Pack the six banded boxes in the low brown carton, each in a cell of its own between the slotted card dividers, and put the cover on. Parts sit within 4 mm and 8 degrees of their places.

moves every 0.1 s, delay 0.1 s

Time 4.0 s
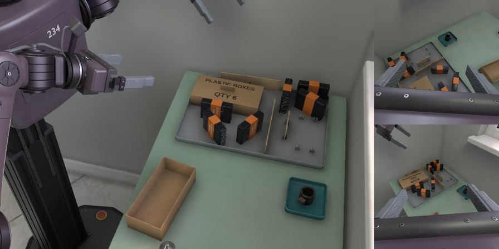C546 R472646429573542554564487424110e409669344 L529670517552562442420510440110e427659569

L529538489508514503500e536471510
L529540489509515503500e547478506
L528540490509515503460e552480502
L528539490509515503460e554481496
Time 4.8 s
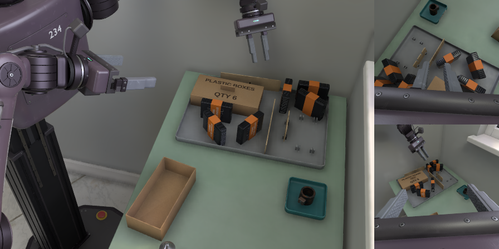C546 R473646429573542554564487424110e409669344 L557706508516581444402510486018e472642565

L529539491509515503500
L528539491509515503500
L528538491509514503500
L526537492509513502500e550505439
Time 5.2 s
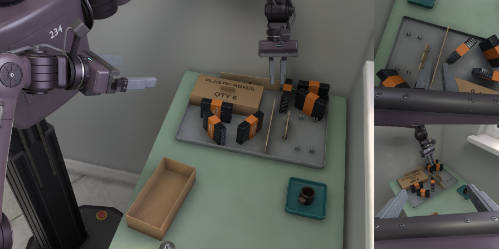C546 R473646429573542554564487424110e409669344 L570725505499589454401505510018e498642546

L523536493508512502500e545507430
L520528495506509501500e533511434
L514523496504506500500e519515449
L506514499502504500500e509512469
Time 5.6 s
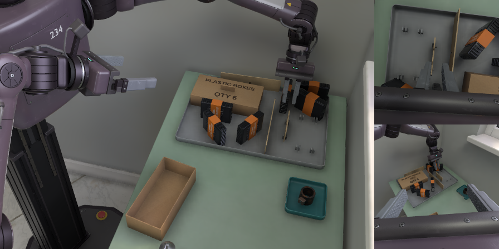C546 R473647429573542554564487424110e409669344 L579739502490592463403500525018e512646520

Le503505487
hold
hold
hold
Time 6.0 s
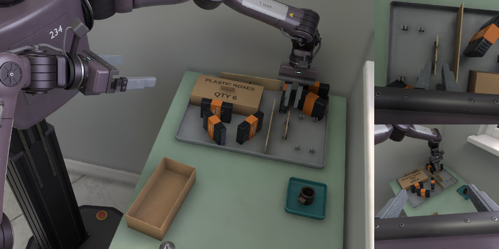C546 R472646429573542554564487424110e409669344 L580740502490592463404500527018e513647518

hold
hold
L496498498
L495498498
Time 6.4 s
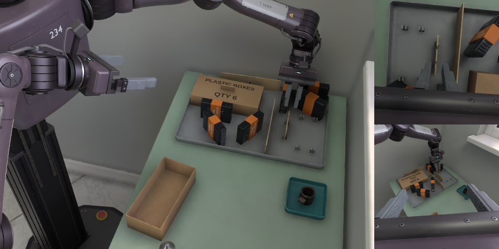C546 R473646429573542554564487424110e409669344 L580740502490592463404500526018e513647518

hold
hold
hold
L496504492
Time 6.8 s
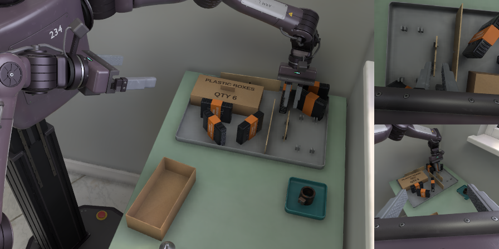C546 R473646429573542554564487424110e409669344 L580740502490592463404500526018e512647519

L495510484501499499500
L493514480
L493516479
L494517483
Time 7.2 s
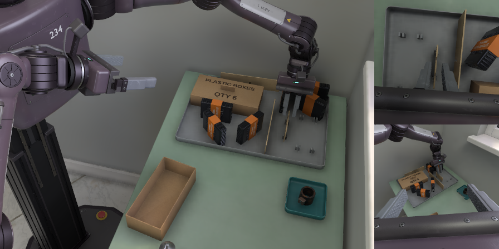C546 R473646429573542554564487424110e409669344 L578747494491593464403500526018e512649519

L495516490500500500495
L497510495
L498504497
hold
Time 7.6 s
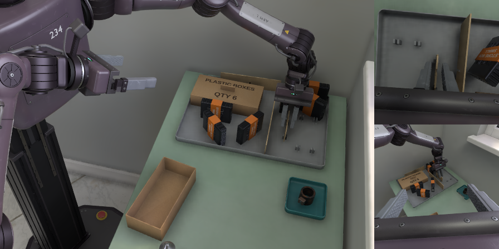C546 R473646429573542554564487424110e409669344 L577752491490593464403500526013e512652517

L497499500500500500496
L497498500
L498498500500500499497
hold
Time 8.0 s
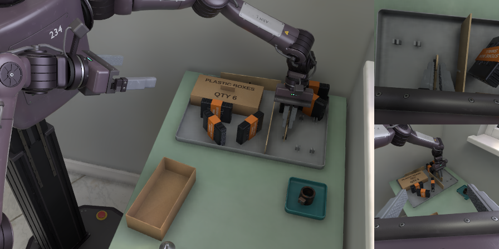C546 R473646429573542554564487424110e409669344 L577752491491593464403500526003e512652517

L498499500500500500497
hold
hold
L498499499500500500504
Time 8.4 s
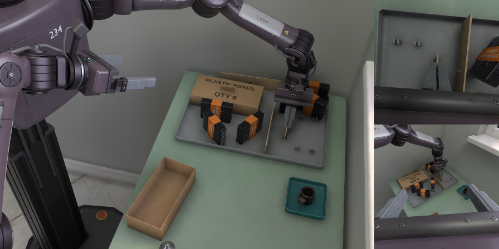C546 R473646429573542554564487424110e409669344 L577752491491593464403500526002e512652517

hold
L497491500
L497476500
L496462499500499500500
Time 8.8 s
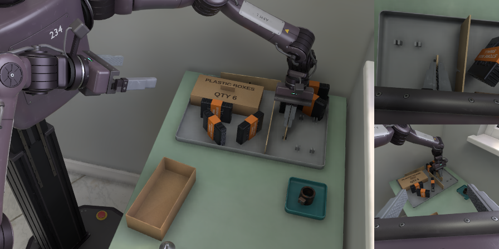C546 R473647429573542554564487424110e409669344 L577748491491593464403500526002e512649519

L493454496
L485456491500496500500
L473465482500492500500
L465478475500489500500
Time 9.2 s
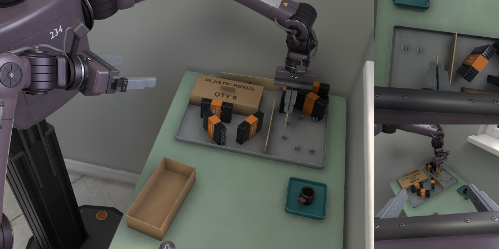C546 R473646429573542554564487424110e409669344 L571730486494593464402501519002e507640533

L461490471500488500500
L459497469499488500500
L458501469499487501500
L457501469500487501500
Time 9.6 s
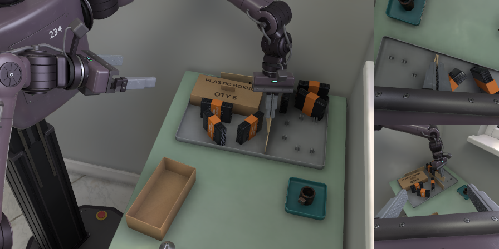C546 R473646429573542554564487424110e409669344 L554728473501593463400500499002e499641545

L458500469500487500500
L458501471499487500500
L458501471499487500500
L458501470500487500500
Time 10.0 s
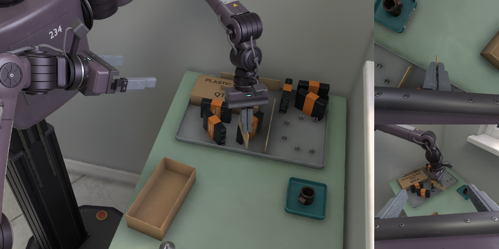C546 R473646429573542554564487424110e409669344 L536729460508593464402501479002e496642548

L458501470500487500500
L458501470499487500500
L459500470499487500500
L459501471500487501500e522500469
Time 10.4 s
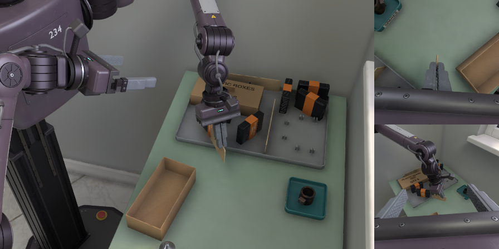C546 R473646429573542554564487424110e409669344 L518729446516593466408501460002e501643542

L458501471500487501500
L459500471500487500500
L458501471500487500500
L459502472500487500500
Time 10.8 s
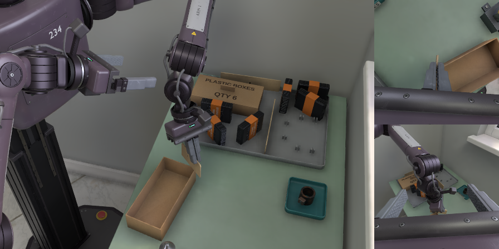C546 R473646429573542554564487424110e409669344 L500730433522593469418500443002e512645521

L460502472500487500500
L466506477500489500500
L476510484500492500500e500504451
L486510492500495500500e499500470
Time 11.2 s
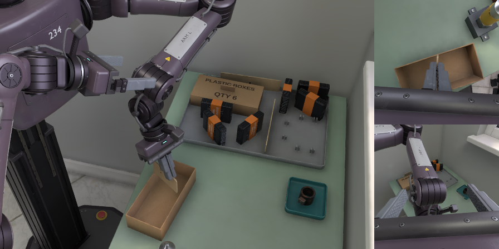C546 R472646429573542554564487424110e409669344 L486733423526593473428500430002e515648494

L494504498e500498488
hold
hold
hold
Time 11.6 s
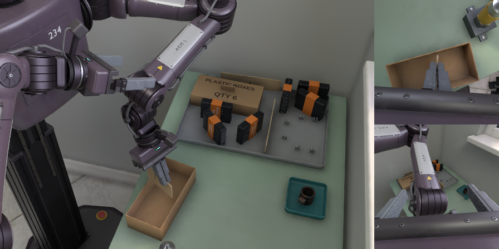C546 R472646429573542554564487424110e409669344 L485734422527593474429500429002e515647491

L499500500
L499500500500500500508
L501504501
L504508502500499500500
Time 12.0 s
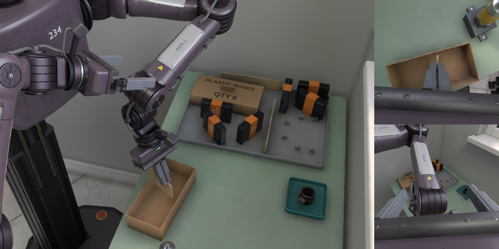C546 R472646429573542554564487424110e409669344 L485735422527593474429500429002e515648491

L503509502
L500508501
L499510500500499500500
L499512501500496500500
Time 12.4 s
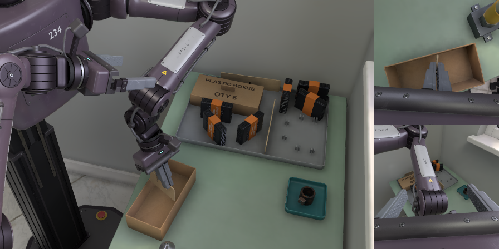C546 R473646429573542554564487424110e409669344 L486740423527593474431500428002e515651492

L500514502500490500500
L501515503500485500500
L501516503500483500500
L501516503500483500500e495507481
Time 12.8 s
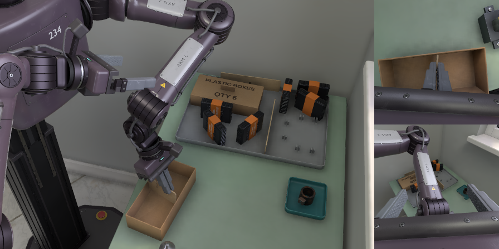C546 R473646429573542554564487424110e409669344 L487747424531593480447500416002e514656487

L500514503500487500500e496501482
L500511503500493499500e498499488
L499507502500497500500
L499503501500499500500
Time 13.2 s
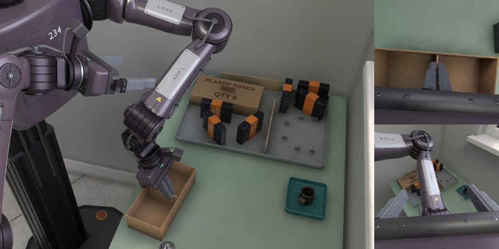C546 R472646429573542554564487424110e410669344 L487752424534593485458500409002e513656481

hold
hold
hold
L499501501500500500515
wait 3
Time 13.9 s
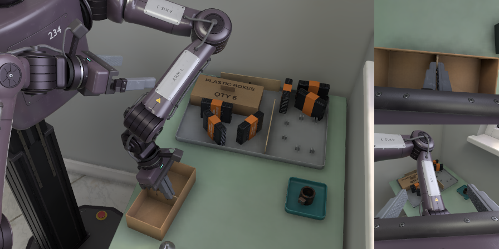C546 R472646429573542554564487424110e409669344 L487752424534593485459500409003e512657481

hold
hold
hold
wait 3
L501499502
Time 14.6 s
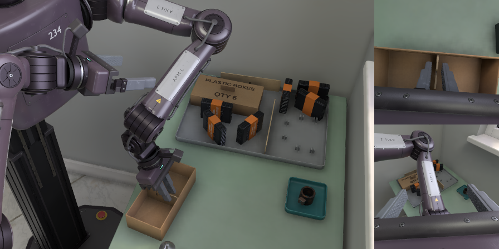C546 R472646429573542554564487424110e409669344 L487753424534593485459500409018e512657481

hold
hold
L500484501e502487498
L501468502500499500500e504469494
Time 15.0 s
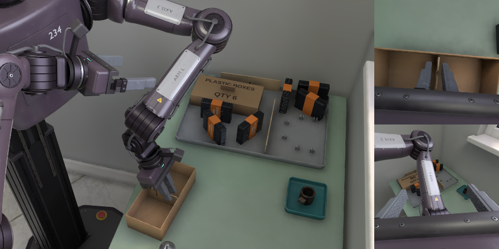C546 R473646429573542554564487424110e409669344 L488752425534593485459500409018e513654482

L509462506501493498500e504456488
L518465512502487497500e500453489
L523477516502484496500e497458491
L526490518502483496500e495469491
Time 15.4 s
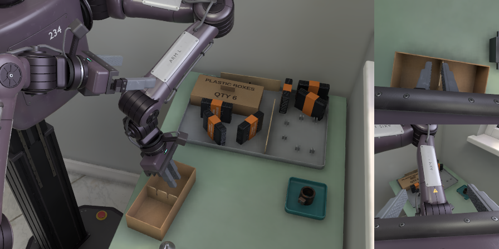C546 R472646429573542554564487424110e409669344 L493736428539592491471502404018e513635477

L527497518503482496500e495476492
L527499518502482495500e494481490
L526499518502482495500e497488496
L526499518502482495500e500498501
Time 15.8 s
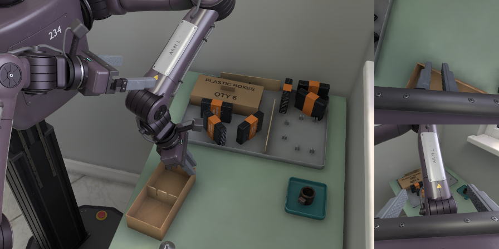C546 R473646429573542554564487424110e409669344 L506735436545589505498507400018e511626475

L525499519502482496500e500499501
L525499519503482496500e498493497
L526499518502482495500e498496496
L525499518502482495500e500502499
